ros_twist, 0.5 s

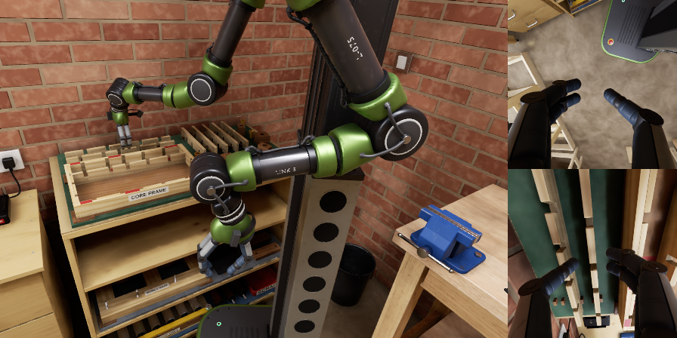R 559 -448 934, -1 1 -100, -51 86 1, 38, tips 0 -28 145, 12 28 146, -12 27 146. L 134 228 970, 20 3 -98, -97 -15 -21, 32, tips 0 25 145, 12 -24 146, -12 -24 146. Base. Camera 111 739 1513, -6 -87 -49, -100 2 7

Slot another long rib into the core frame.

right_twist: {linear: {x: -0.001, y: 0.000, z: -0.021}, angular: {x: 0.00, y: 0.00, z: 0.00}}
right_gripper: {position: 0.031}
right_thumb: {thumb_x: 0.000, thumb_y: 0.007, thumb_z: 0.001}
right_index: {index_x: 0.000, index_y: -0.010, index_z: 0.000}
right_middle: {middle_x: 0.000, middle_y: -0.009, middle_z: 0.000}
left_twist: {linear: {x: -0.001, y: 0.001, z: 0.000}, angular: {x: 0.00, y: 0.00, z: 0.00}}
left_gripper: {position: 0.032}
left_thumb: {thumb_x: 0.000, thumb_y: 0.000, thumb_z: 0.000}
left_index: {index_x: 0.000, index_y: 0.000, index_z: 0.000}
left_middle: {middle_x: 0.000, middle_y: 0.000, middle_z: 0.000}
cmd_vel: {linear: {x: 0.000, y: 0.000}, angular: {z: 0.000}}
